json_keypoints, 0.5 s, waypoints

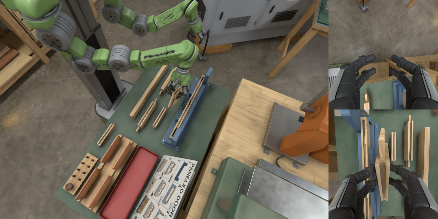R 564 -58 189, 2 -29 -96, -100 -1 -2, 15, tips 18 -14 145, 18 16 146, -18 16 146, -18 -15 145. L 495 390 167, 26 25 -93, 96 -7 25, 35, tips 18 25 147, 18 -25 146, -18 -25 146, -18 25 146. Base. Camera 712 -497 972, -19 38 -91, 88 47 1
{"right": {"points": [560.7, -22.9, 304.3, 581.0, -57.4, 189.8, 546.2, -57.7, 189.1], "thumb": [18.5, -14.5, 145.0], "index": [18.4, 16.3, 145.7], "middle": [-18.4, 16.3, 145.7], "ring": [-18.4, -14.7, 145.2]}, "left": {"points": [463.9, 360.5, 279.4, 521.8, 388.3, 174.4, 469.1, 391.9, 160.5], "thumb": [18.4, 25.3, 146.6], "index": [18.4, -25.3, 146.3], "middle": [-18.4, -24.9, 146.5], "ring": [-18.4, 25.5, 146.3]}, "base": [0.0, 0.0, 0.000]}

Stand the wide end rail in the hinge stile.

{"right": {"points": [595.5, -60.1, 325.3, 608.4, -153.6, 250.6, 588.4, -154.1, 250.4], "thumb": [18.4, 17.8, 125.1], "index": [18.4, -29.2, 113.3], "middle": [-18.4, -29.0, 113.3], "ring": [-18.4, 28.9, 114.1]}, "left": {"points": [463.6, 360.6, 279.7, 521.5, 388.3, 174.7, 468.8, 392.0, 160.8], "thumb": [18.4, 25.1, 146.0], "index": [18.4, -25.4, 146.2], "middle": [-18.4, -24.5, 145.8], "ring": [-18.4, 25.5, 145.8]}, "base": [-0.2, -0.1, 0.000]}
